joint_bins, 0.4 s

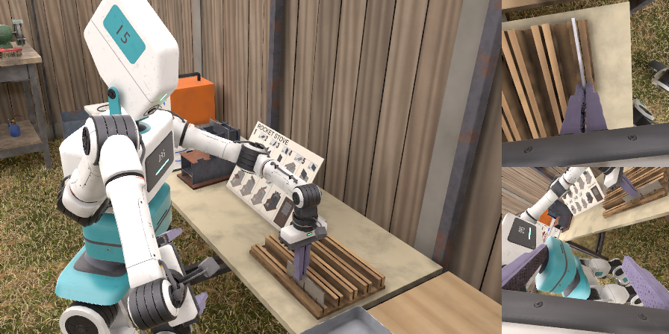R joints 148 25 134 88 37 113 90, 329 -359 348, -9 90 -42, 45 -34 -83, 128. L joints 72 7 -74 64 69 -94 7, 537 25 61, 0 -1 -100, -74 -67 0, 4. Torso joints 362. Base. Camera 584 -1113 951, -15 89 -44, 98 18 2

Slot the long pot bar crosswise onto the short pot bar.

128 128 128 128 128 128 128 255 129 163 141 182 138 106 151 0 128 128 128 128
